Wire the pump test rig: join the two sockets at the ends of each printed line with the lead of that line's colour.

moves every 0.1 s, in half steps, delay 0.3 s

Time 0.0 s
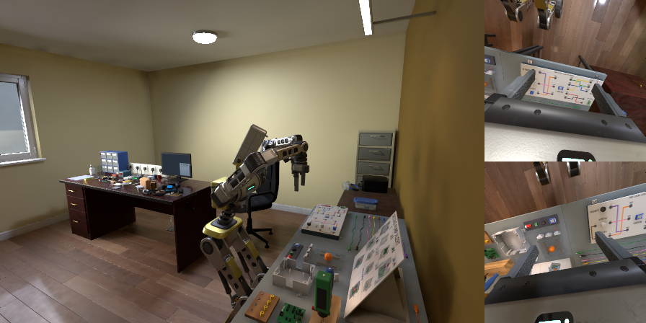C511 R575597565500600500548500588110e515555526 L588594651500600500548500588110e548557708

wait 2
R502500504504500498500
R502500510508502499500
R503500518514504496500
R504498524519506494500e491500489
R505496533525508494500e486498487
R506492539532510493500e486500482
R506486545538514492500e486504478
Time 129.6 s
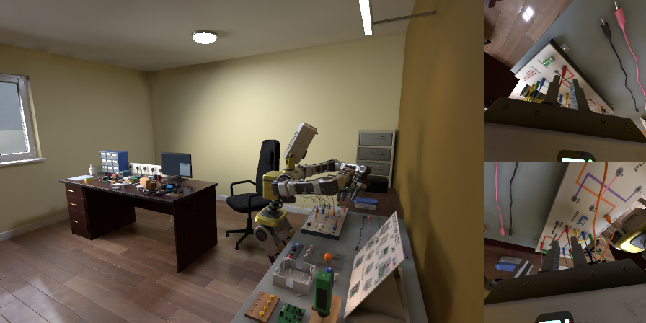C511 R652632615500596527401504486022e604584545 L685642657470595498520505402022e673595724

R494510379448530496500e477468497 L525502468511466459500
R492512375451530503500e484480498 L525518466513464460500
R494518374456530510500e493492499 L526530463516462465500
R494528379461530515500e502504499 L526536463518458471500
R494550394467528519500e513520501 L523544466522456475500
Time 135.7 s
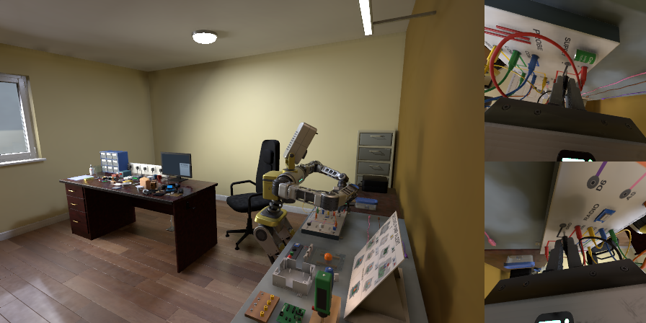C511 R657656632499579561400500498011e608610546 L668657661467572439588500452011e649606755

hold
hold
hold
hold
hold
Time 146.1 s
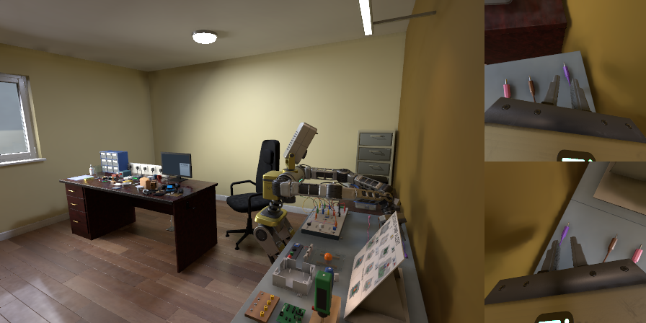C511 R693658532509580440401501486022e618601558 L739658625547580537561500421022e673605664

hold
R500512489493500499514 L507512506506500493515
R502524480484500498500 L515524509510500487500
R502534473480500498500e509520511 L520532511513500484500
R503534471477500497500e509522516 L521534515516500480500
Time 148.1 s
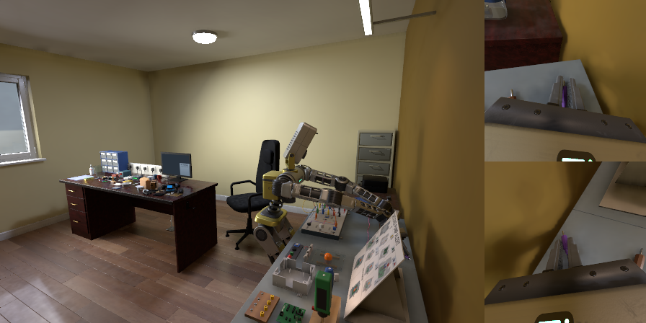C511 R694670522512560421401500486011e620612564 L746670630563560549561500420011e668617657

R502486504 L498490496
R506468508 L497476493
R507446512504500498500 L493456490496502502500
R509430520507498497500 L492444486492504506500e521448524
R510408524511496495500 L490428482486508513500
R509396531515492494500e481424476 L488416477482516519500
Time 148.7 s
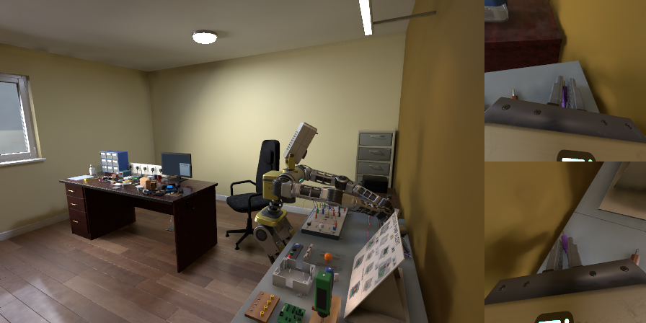C511 R695664524512561421401501486011e620608563 L745665628564561548560500420011e669613658

R495394544518492492500e471418469 L483406475475520524500
R474406557523492492500e459424459 L473406472472524525500
R448438566525492494500e445438447 L450420474470526526500
R425470573525490494500 L426440479471528528500
R409492578529490496500 L404466484471530530500
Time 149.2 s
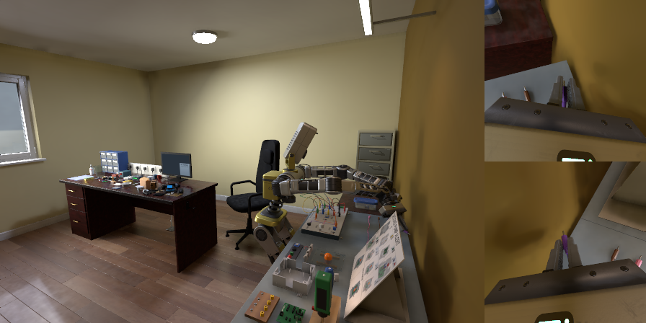C511 R694638535521571432403510480011e614588555 L741643622557578525548493412011e675595672

R404502580532492499500 L391488488473532533500
R400508582536492502500e436492451 L384502493478532535500
R398510582539492505500e437498455 L382508494483532538500e503512553
R396508583543492510500e439506459 L379510493489532541500e503512532
R397510585547492515500e443514463 L377510492497532545500e502514510
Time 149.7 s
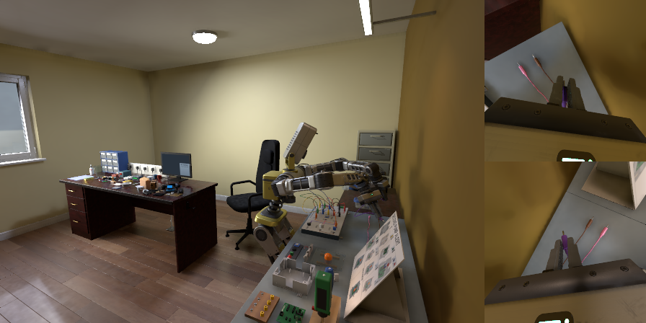C511 R671634556529585456405520475011e595581539 L715634618534593489525480405011e678591693

R395510586550492520500e447520468 L379510493506532545500e504516490
R393510587553492523500e451526471 L383510491511530545500e503516472
R392510587555492527500e453530472 L385510490515528546500e500516459
R392508589554492529500e458534477 L388510493518528547500e503520451
R392508589554492529500e461536480 L388512493520526546500e497524447
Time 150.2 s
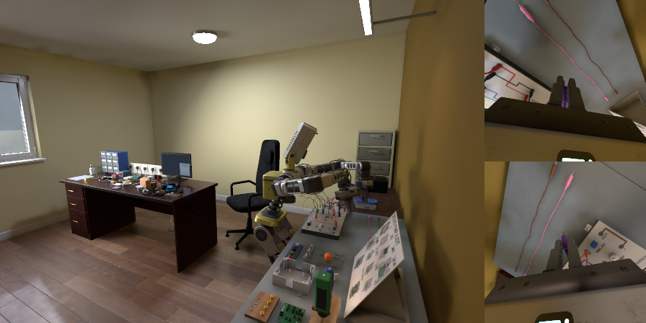C511 R642635578519598498405518476011e580584529 L682635616492598484504484401011e679595695

R394510588552492530500e462540482 L388514493520526546500e499530446
R398522582549494527500e465546484 L397530492516522543500e496542450
R407538577543494525500e470550487 L411550495514518538500e494552459
R433560557532496519500 L442564496509512527500
R463576531521498513500 L473570498505506513500
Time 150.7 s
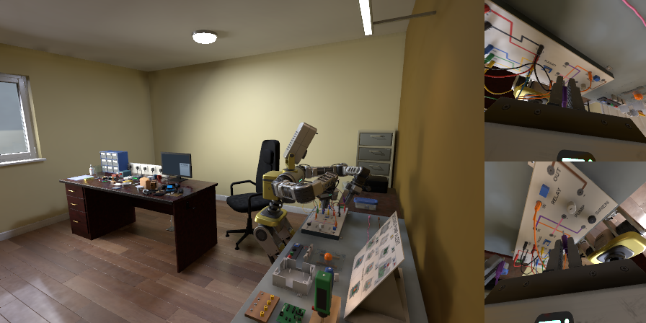C511 R614638602493590544404505474011e569594524 L652639614451587507483498402011e678602682

R484572513 L493562499502502504500
R495558504 L498546501
R500534500500500500500 L500526500
hold
hold
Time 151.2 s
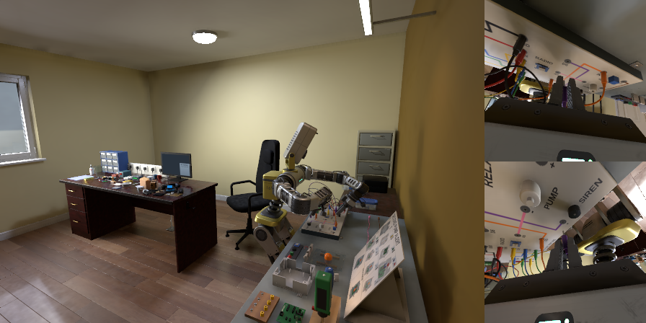C511 R604655610483580558404500472011e567606523 L644655614441579514477500403011e677613678

hold
hold
hold
hold
hold
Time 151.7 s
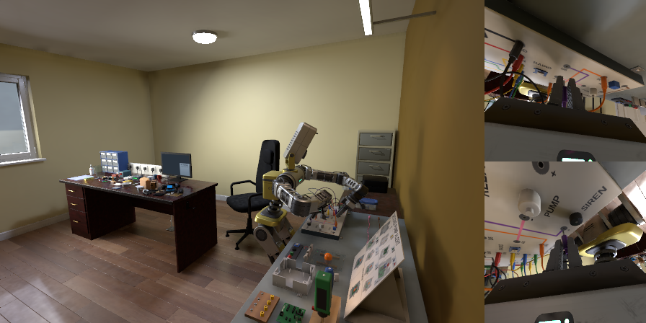C511 R604657610483580558404500472011e567607523 L644657613441579514477500403011e677614678

hold
hold
hold
hold
hold
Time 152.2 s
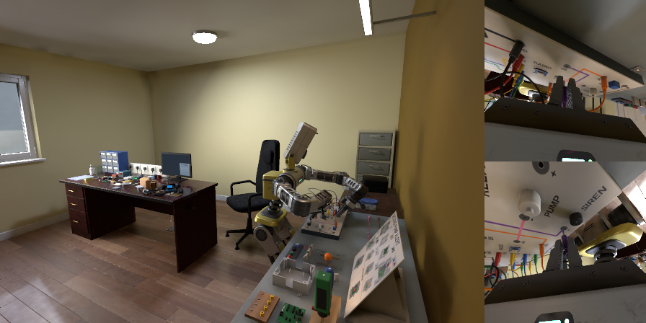C511 R604657610483580558404500472011e567607523 L644656613441579514477500403011e677614678

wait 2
R498498496500500504500
R498500494499500507500
R499504498
R500510500
R500512500
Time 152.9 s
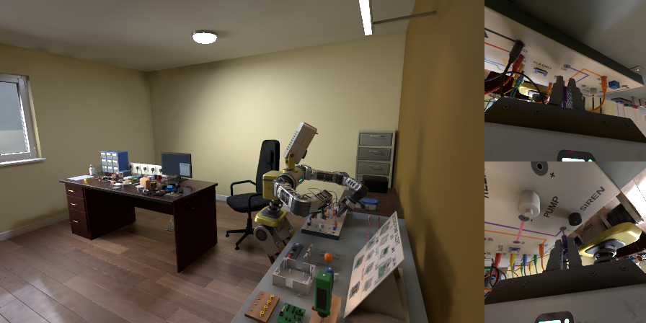C511 R604657609481580558404497472011e567607523 L644656613441579514477500403011e677614678

R500512500
R500512500
R500514500
R500514500
R499514498
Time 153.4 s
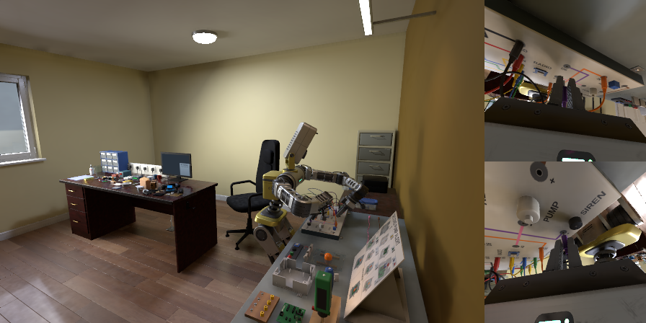C511 R604659609481579558404497472011e567608523 L644656613441579514477500403011e677614678

R499518498e503502501
R499522498e504498500
R499520498e504502500
hold
hold
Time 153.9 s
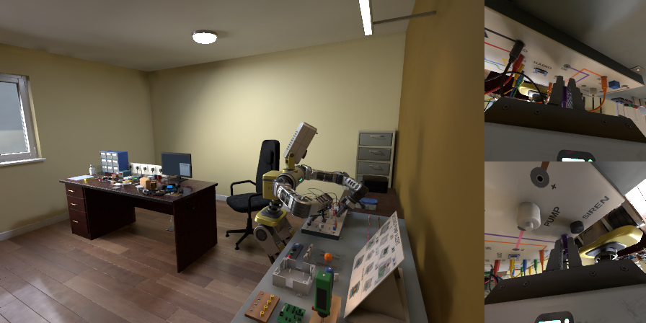C511 R604661609481579559404498472011e567608523 L644656614441579514477500403011e677614678

R499510498
R499504498
R500500500
R500496500
hold
